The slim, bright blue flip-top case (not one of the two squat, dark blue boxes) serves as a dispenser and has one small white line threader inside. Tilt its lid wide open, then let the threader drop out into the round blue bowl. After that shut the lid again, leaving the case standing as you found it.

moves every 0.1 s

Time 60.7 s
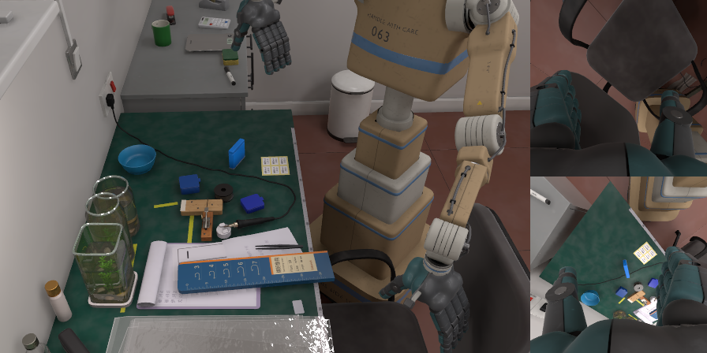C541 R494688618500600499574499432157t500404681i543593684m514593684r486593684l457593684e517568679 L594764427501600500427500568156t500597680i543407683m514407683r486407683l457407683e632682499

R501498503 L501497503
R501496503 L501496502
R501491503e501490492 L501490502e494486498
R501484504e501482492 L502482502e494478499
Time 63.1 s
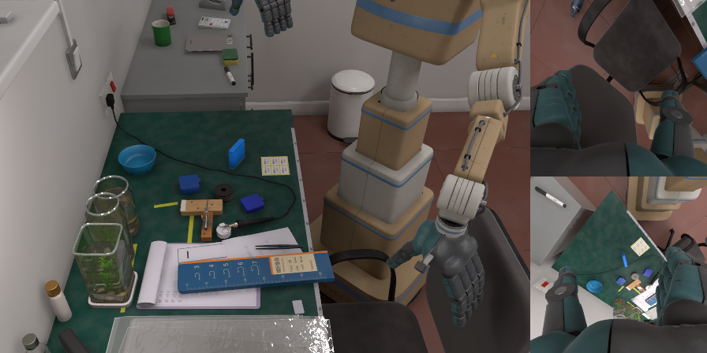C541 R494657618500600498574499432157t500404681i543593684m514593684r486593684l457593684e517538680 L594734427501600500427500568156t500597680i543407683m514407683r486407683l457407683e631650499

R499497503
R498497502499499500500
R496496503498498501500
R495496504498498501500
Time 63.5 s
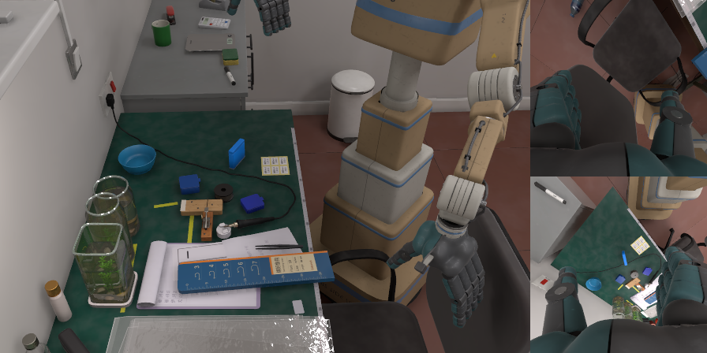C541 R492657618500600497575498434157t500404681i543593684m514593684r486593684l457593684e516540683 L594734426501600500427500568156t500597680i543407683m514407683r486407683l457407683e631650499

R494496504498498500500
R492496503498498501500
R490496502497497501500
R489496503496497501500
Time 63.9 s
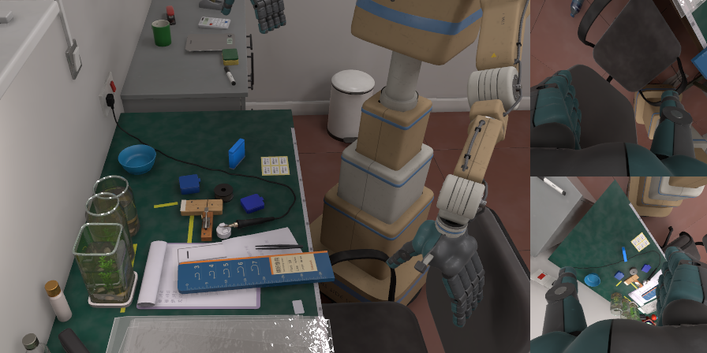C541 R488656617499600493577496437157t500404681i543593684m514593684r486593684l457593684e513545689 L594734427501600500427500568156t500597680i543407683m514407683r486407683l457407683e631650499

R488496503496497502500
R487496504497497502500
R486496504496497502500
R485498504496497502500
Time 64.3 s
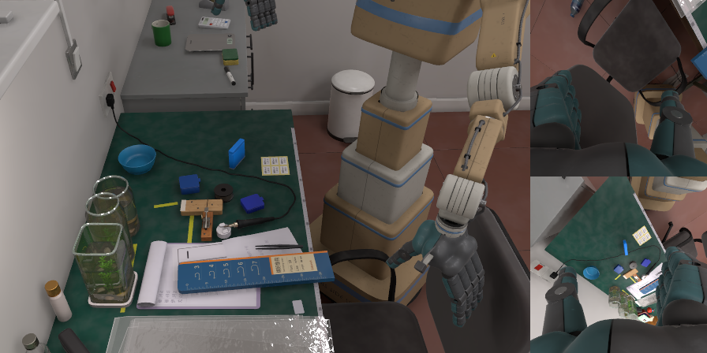C541 R481655617497599486581494441157t500404681i543593684m514593684r486593684l457593684e508556699 L594734427501600500427500568156t500597680i543407683m514407683r486407683l457407683e631650499

R484500505496497502500
R482500505496497503500
R483501504496498503500
R483503504496498503500e489532514
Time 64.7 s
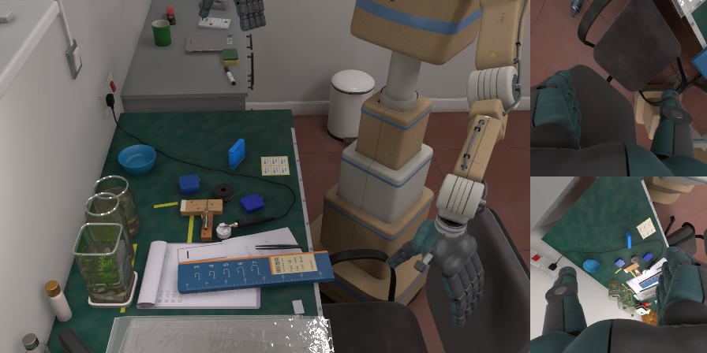C541 R471656616494598480583494445157t500404681i543593684m514593684r486593684l457593684e504568705 L594733427501600500427500568156t500597680i543407683m514407683r486407683l457407683e631650499

R483505504495498504500e488545515
R482507504496499503500e488545513
R483509504496499503500e490548508
R485511502496499503500
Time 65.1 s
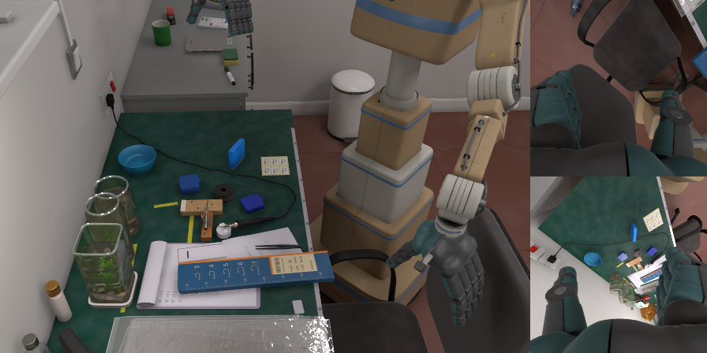C541 R462661615491596473585493448157t500404681i543593684m514593684r486593684l457593684e499587710 L594734427501600500427501568156t500597680i543407683m514407683r486407683l457407683e631650499

R486512500497500503500
R488515497497501502500
R489517495497501501500
R490519493
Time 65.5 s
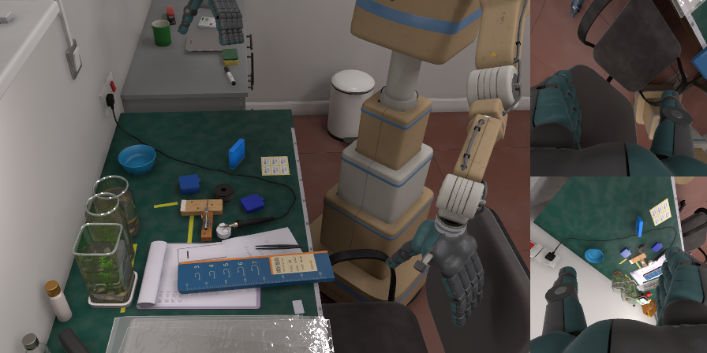C541 R456668613489595469585493448157t500404681i543593684m514593684r486593684l457593684e496608711 L594733427501600500427500568156t500597680i543407683m514407683r486407683l457407683e631650499

R492520490498501500500
R496521486
R499522485499501500500
R501523483499501499500
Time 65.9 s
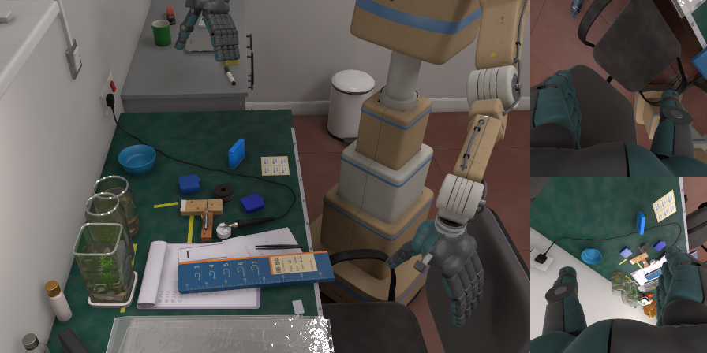C541 R452678607490594467584491447157t500404681i543593684m514593684r486593684l457593684e495632703 L594734427501600500427501568156t500597680i543407683m514407683r486407683l457407683e631650499

R503523481499501498500
R507523479500500498500
R509522478501500497500
R512520477501500497500
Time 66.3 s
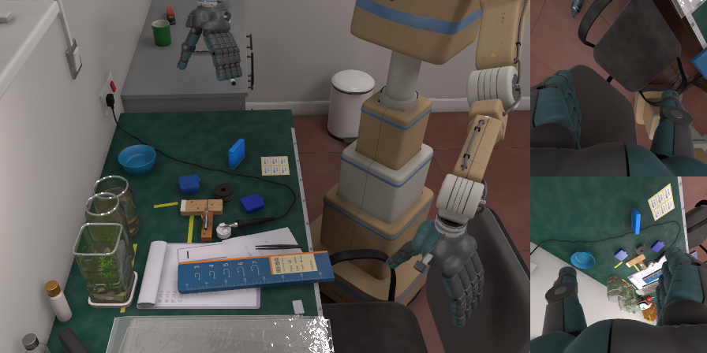C541 R454689598493594467584487447157t500404681i543593684m514593684r486593684l457593684e497652689 L594734427501600500427501568156t500597680i543407683m514407683r486407683l457407683e631650499

R514520477501499497500
R515519478502499497500
R515519480503499497500
R516520482503499497500
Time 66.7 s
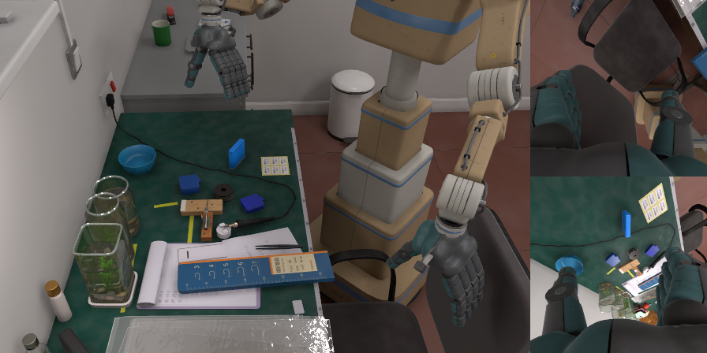C541 R461700587499596471584484448157t500404681i543593684m514593684r486593684l457593684e501665674 L594734427501600500427501568156t500597680i543407683m514407683r486407683l457407683e631650499

R515521486504499497500
R514523490506498498500
R514524493506497498500
R514523496506497498500
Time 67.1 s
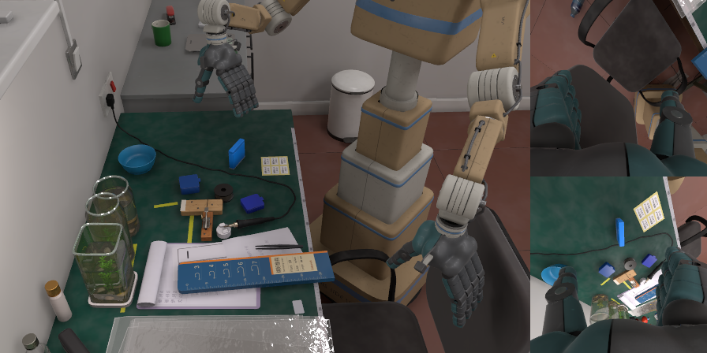C541 R466710582503597478585485449157t500404681i543593684m514593684r486593684l457593684e508674661 L594734426501600500427501568156t500597680i543407683m514407683r486407683l457407683e631650499

R514521499507497498500
R513520501507497498500
R512518502506497498500
R511515502506498498500
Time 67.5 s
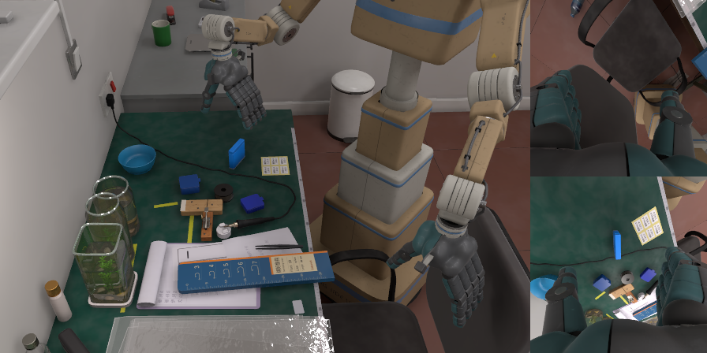C541 R472720582508599489587488452157t500404681i543593684m514593684r486593684l457593684e514679654 L594734426501600500427500568156t500597680i543407683m514407683r486407683l457407683e631650499

R509511502505498498500
R508507502503498499500
R505504502502499499500
R503502502
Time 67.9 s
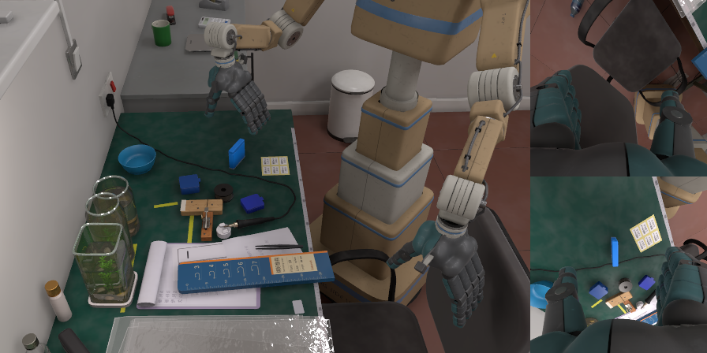C541 R475724582510599494588488453157t500404681i543593684m514593684r486593684l457593684e517681650 L594734426501600500427500568156t500597680i543407683m514407683r486407683l457407683e631650499

hold
hold
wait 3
R501497502
hold
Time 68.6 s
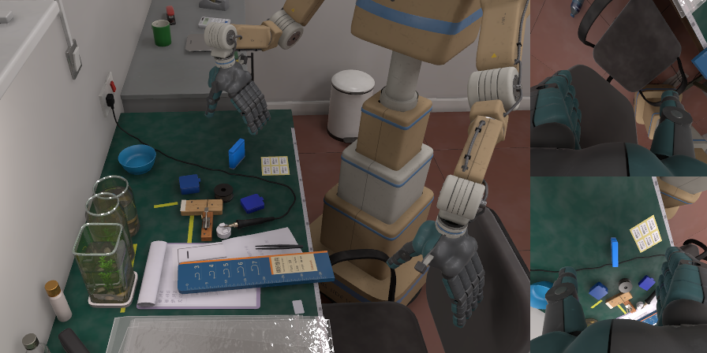C541 R475724583510599494588488453157t500404681i543593684m514593684r486593684l457593684e517681650 L594734426501600500427500568156t500597680i543407683m514407683r486407683l457407683e631650499

R500498502
hold
hold
R501500501t500502500i500498500m500498500r500498500l500498500 L495493515504500504500t500497500i500503500m500503500r500503500l500503500
R501502502t500508500i500492500m500492500r500492500l500492500 L488488527508500508500t500491500i500509500m500509500r500509500l500509500
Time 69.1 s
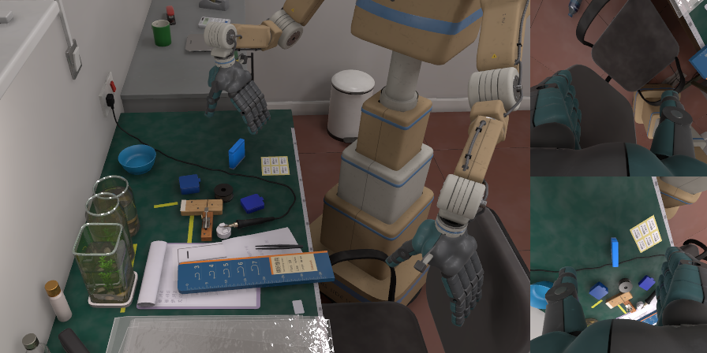C541 R475724583510599494588488453157t500404681i543593684m514593684r486593684l457593684e517681650 L593733429498600503427497568156t500596680i543407684m514407684r486407684l457407684e632651500

R501504502t500511500i500488500m500488500r500488500l500488500 L483485536511501511500t500488500i500512500m500512500r500512500l500512500
R500506502t500511500i500489500m500489500r500489500l500489500 L477484542515501514500t500489500i500511500m500511500r500511500l500511500
R500506501t500510499i500489500m500489500r500489500l500489500 L474484544517501515500t500490499i500511500m500511500r500511500l500511500
R500506501t500509499i500489500m500489500r500489500l500489500 L473483544517501516500t500490499i500511500m500511500r500511500l500511500
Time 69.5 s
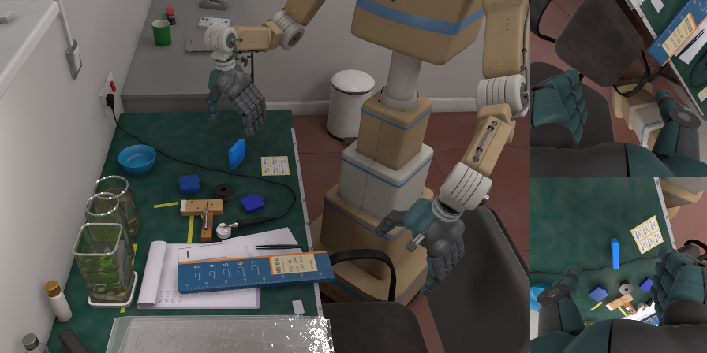C541 R475727583510599494588488453137t500416681i543579684m514579684r486579684l457579684e518681650 L583727445480595523431470566136t500583681i543421684m514421684r486421684l457421684e639657502

R501506501t500510499i500490499m500490499r500490499l500490499 L474484544517501516500t500490500i500511500m500511500r500511500l500511500
R501506501t500510499i500490499m500490499r500490499l500490499 L474484545517501516500t500489500i500511500m500511500r500511500l500511500
R501505501500500501500t500511500i500489500m500489500r500489500l500489500 L473484545517501516500t500489500i500511500m500511500r500511500l500511500
R500505501t500511500i500488500m500488500r500488500l500488500 L473484545517501515500t500489500i500511500m500511500r500511500l500511500
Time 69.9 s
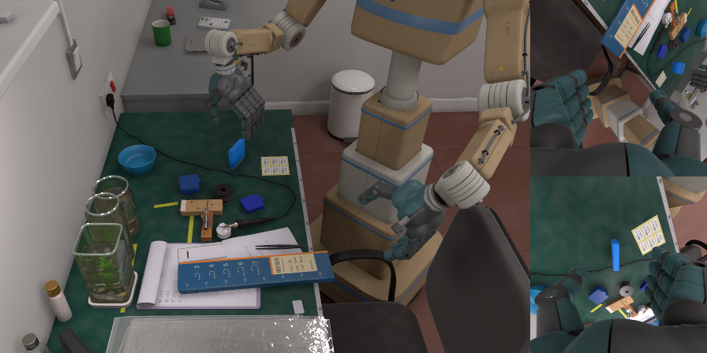C541 R475730583510599495588489453113t500427681i543566683m514566683r486566683l457566683e519682650 L571721464460580545442440555112t500572681i543435684m514435684r486435684l457435684e642662505

R500506501t500511500i500488500m500488500r500488500l500488500 L473484545518501515500t500489500i500511500m500511500r500511500l500511500
R500506501t500511500i500488500m500488500r500488500l500488500 L474485544517501516500t500489500i500511500m500511500r500511500l500511500
R501506501t500511500i500488500m500488500r500488500l500488500 L473486544517500516500t500489500i500511500m500511500r500511500l500511500
R501505501t500511500i500488500m500488500r500488500l500488500 L473486544517500515500t500489500i500512500m500512500r500512500l500512500
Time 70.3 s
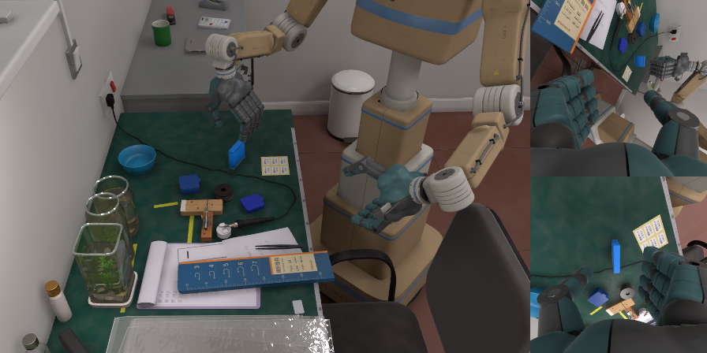C541 R475733583510599495588489453087t500439681i543552684m514552684r486552684l457552684e520683649 L559714484445556563458417537088t500561681i543448684m514448684r486448684l457448684e642668511

R501505502t500511500i500495500m500495500r500495500l500495500 L473485544517501515500t500489500i500512500m500512500r500512500l500512500
R500505502t500511500i500495500m500495500r500495500l500495500 L473485545517501516500t500489500i500505500m500505500r500505500l500505500
R500504501t500502500i500498500m500498500r500498500l500498500 L473485545516501516500t500489500i500506500m500506500r500506500l500506500
R501503500t500508499i500494499m500494499r500494499l500494499 L473486544516501515500t500500499i500501500m500501500r500501500l500501500
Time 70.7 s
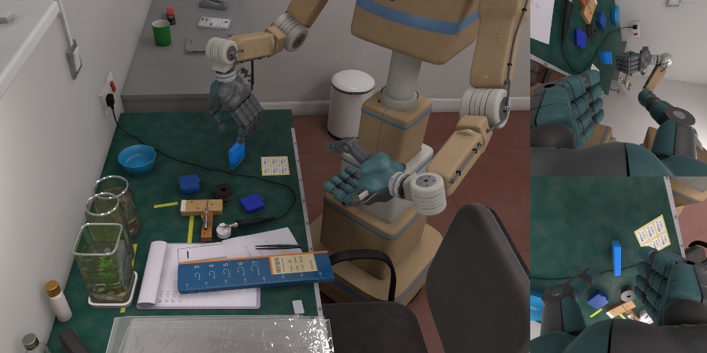C541 R475736583510599495588489453071t500448681i543545684m514545684r486545684l457545684e521683650 L548709501438529573477404518069t500551681i543457684m514457684r486457684l457457684e638675519

Rt500504500i500499500m500499500r500499500l500499500 L473486544516501515500t500495499i500505499m500505499r500505499l500505499
R501499501t500502500i500499500m500499500r500499500l500499500 L474487543516500514500t500498500i500502500m500502500r500502500l500502500
Rt500509499i500497500m500497500r500497500l500497500 L478488537514500512500t500495500i500502500m500502500r500502500l500502500
Rt500502500i500501500m500501500r500501500l500501500 L484491528510500509500t500495500
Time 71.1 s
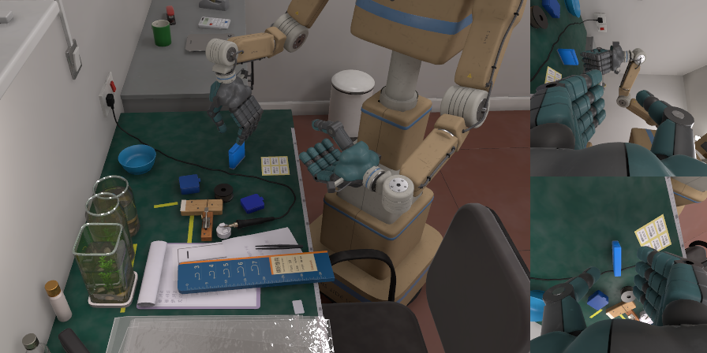C541 R475737583510599495588489453064t500452680i543542683m514542683r486542683l457542683e521684649 L535702522436493576500400491060t500547680i543461684m514461684r486461684l457461684e630680530

Ri500501500m500501500r500501500l500501500 L492494515505500505500i500502499m500502499r500502499l500502499
Lt500489498i500505499m500505499r500505499l500505499
Lt500498500i500501500m500501500r500501500l500501500
L503498500i500498500m500498500r500498500l500498500
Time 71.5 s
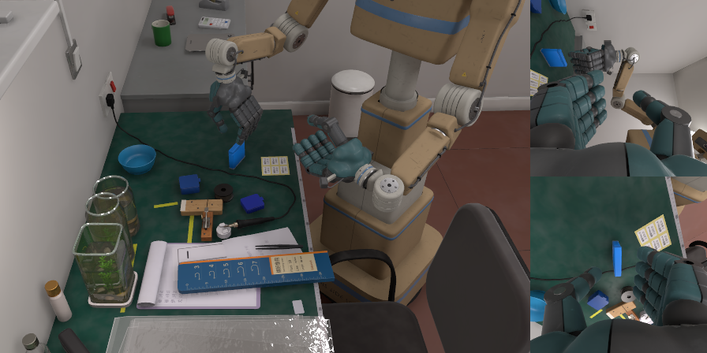C541 R475737583510599495588489453063t500454680i543543683m514543683r486543683l457543683e521684649 L532701525436487576505401487052t500541680i543463683m514463683r486463683l457463683e628681532

hold
hold
hold
R502498500 L502497501
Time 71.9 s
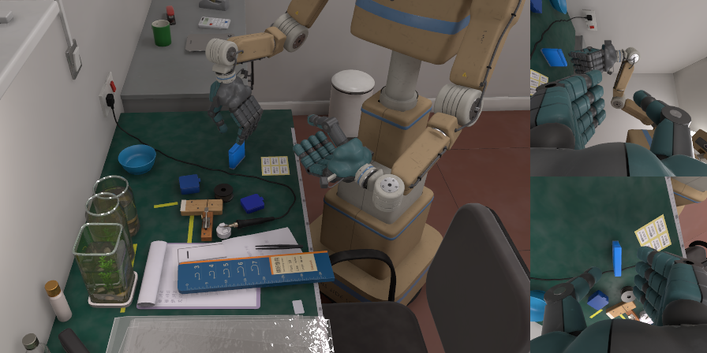C541 R475737583510599495588489453063t500454680i543543683m514543683r486543683l457543683e521684649 L532701525436487576504401487055t500542680i543461683m514461683r486461683l457461683e629681532

L503496501
R503498499
hold
R501498500 L502498501
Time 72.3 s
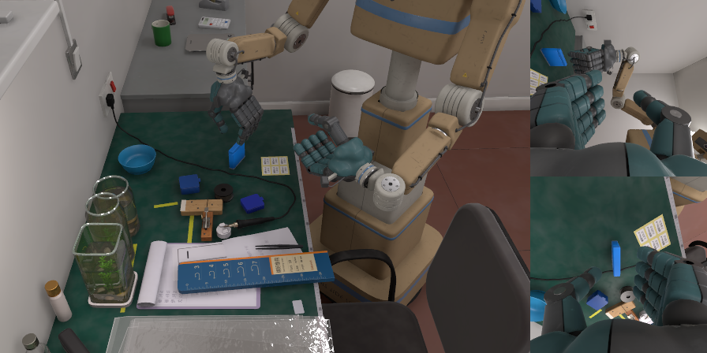C541 R475737583510599495588489453063t500454680i543543683m514543683r486543683l457543683e522684649 L533701526436487576504401487056t500542680i543461683m514461683r486461683l457461683e629681533

hold
R501500500t500503500i500497500m500497500r500497500l500497500
R501507500500499500500t500509500i500491500m500491500r500491500l500491500 L502498501
R501515499t500512500i500488500m500488500r500488500l500488500
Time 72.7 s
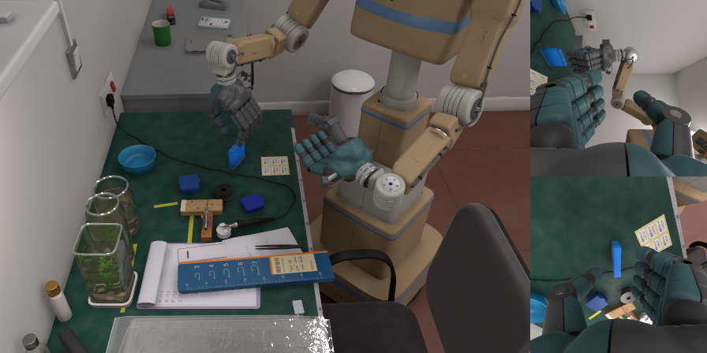C541 R475740583510599495588489454054t500458680i543538683m514538683r486538683l457538683e522684649 L533700526436487576504401487056t500542680i543461683m514461683r486461683l457461683e629681533

R501520499500499500500t500508500i500494500m500494500r500494500l500494500
R501520499t500507499
R502517499t500502500i500498500m500498500r500498500l500498500
R503514499t500502499i500499500m500499500r500499500l500499500
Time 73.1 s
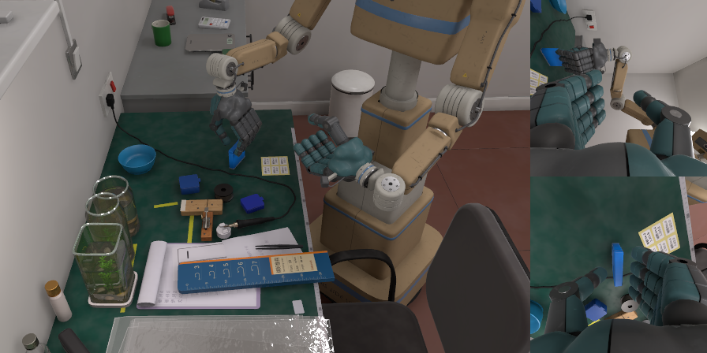C541 R475749582510599495588488455043t500464680i543533683m514533683r486533683l457533683e524685647 L533701526436487576504401487056t500542680i543461683m514461683r486461683l457461683e629681533

R503510500t500510497i500496499m500496499r500496499l500496499
R502507500t500502500i500498500m500498500r500498500l500498500
R502503500t500504500
Rt500510498i500495499m500495499r500495499l500495499
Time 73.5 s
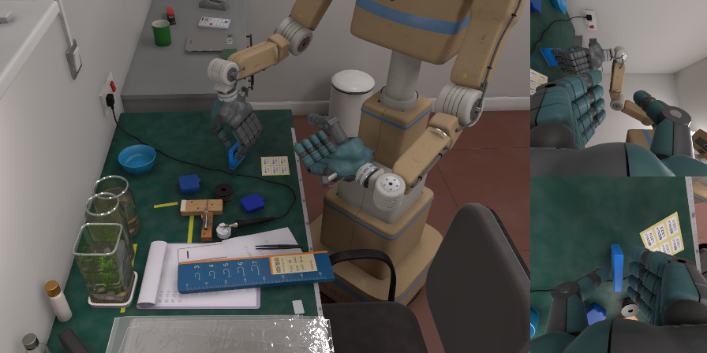C541 R475752582510599495588489455036t500468679i543530683m514530683r486530683l457530683e525685646 L533701526436487576504401487056t500542680i543461683m514461683r486461683l457461683e629681533

Rt500501500i500500501m500500501r500500501l500500501
Rt500506499i500497500m500497500r500497500l500497500
Rt500499502i500499501m500499501r500499501l500499501
Rt500501501i500495500m500495500r500495500l500495500
Rt500502501
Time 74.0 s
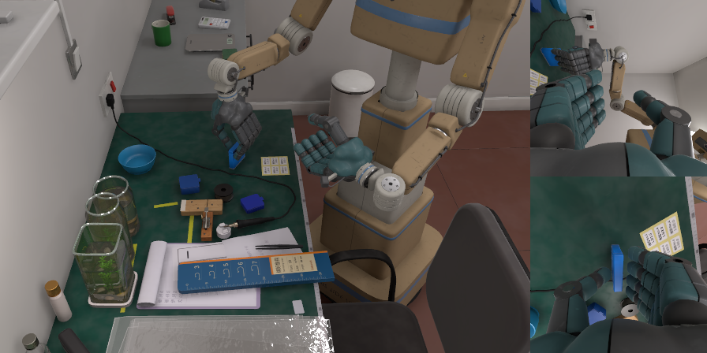C541 R475752582510599495588489455029t500472680i543527683m514527683r486527683l457527683e525685647 L533701526436487576504401487056t500542680i543461683m514461683r486461683l457461683e629681533

Rt500503501i500495500m500495500r500495500l500495500
Rt500503501i500495500m500495500r500495500l500495500
Rt500504500i500495500m500495500r500495500l500495500
Rt500505500i500495500m500495500r500495500l500495500
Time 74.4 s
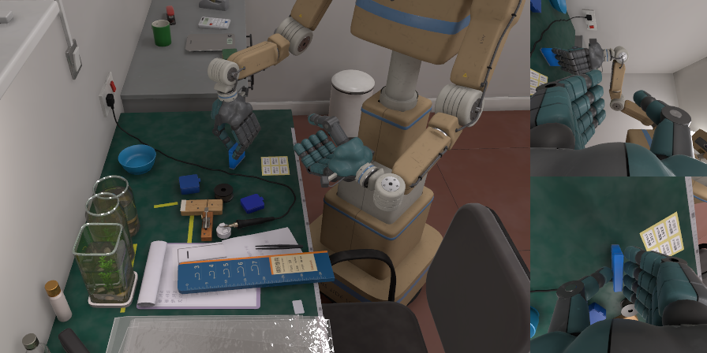C541 R475752582510599495588489455019t500476680i543520683m514520683r486520683l457520683e525685647 L533701526436487576504401487056t500542680i543461683m514461683r486461683l457461683e629681533

Rt500505500i500495500m500495500r500495500l500495500
Rt500505500i500495500m500495500r500495500l500495500
Rt500499500i500495500m500501500r500501500l500495500
Ri500501500m500501500r500501500l500495500
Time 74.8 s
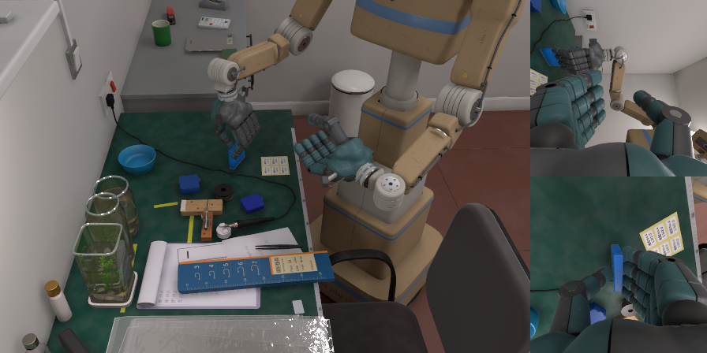C541 R475752582510599495588489455015t500476681i543517684m514517684r486517684l457517684e525685647 L533700526436487576504401487056t500542680i543461683m514461683r486461683l457461683e629681533

Rt500507498i500498499m500498499r500498499l500498499
Rt500516494i500494498m500494498r500494498l500494498
Rt500523490i500491496m500491496r500491496l500491496
Rt500523490i500490496m500491496r500491496l500490496
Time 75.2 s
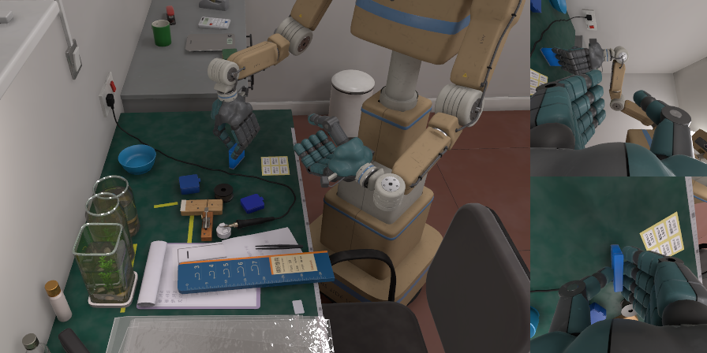C541 R475752582510599495588489455012t500479680i543516683m514516683r486517683l457516683e525685647 L533701526436487576504401487056t500542680i543461683m514461683r486461683l457461683e629681533

Rr500490496
R501496501t500521491m500491497
R501488501r500491497
R501479500
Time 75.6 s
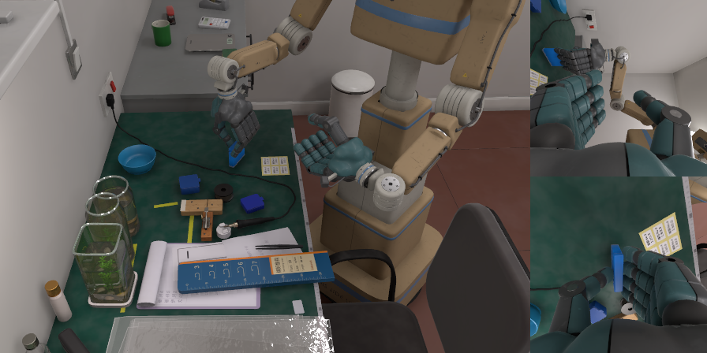C541 R475749582510599495588489454012t500479680i543516683m514516683r486516683l457516683e525685647 L533701526436487576504401487056t500542680i543461683m514461683r486461683l457461683e629681533

R502470499500500499500
R506467497499500497500
R517474489496500491500
R527483483493500484500
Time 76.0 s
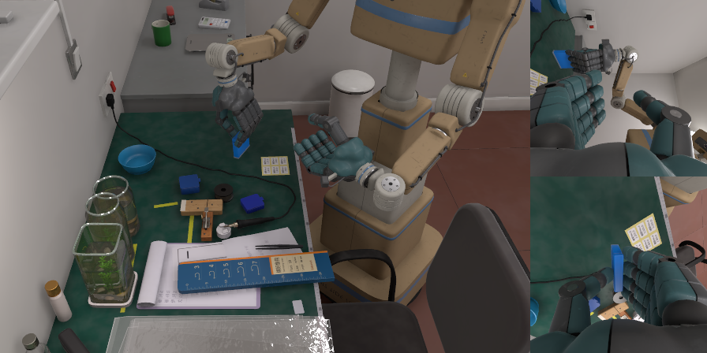C541 R480738578519598490587478455012t500479680i543516683m514516683r486516683l457516683e522684648 L533700526436487576504401487056t500542680i543461683m514461683r486461683l457461683e629681533

R532488479491501480500
R534489479490502478500
R533485479490502478500
R531481480490502478500
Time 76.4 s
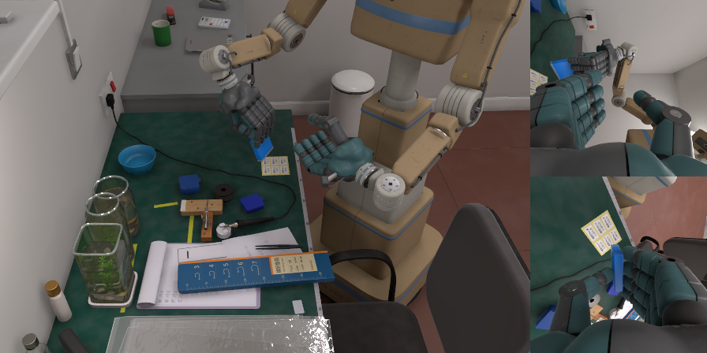C541 R495732569548584476574446459012t500479680i543516683m514516683r486516683l457516683e519682646 L533700526436487576504401487056t500542680i543461683m514461683r486461683l457461683e629681533

R528477480490503478500
R526474482490503478500
R522470483490503478500
R518468484490504478500
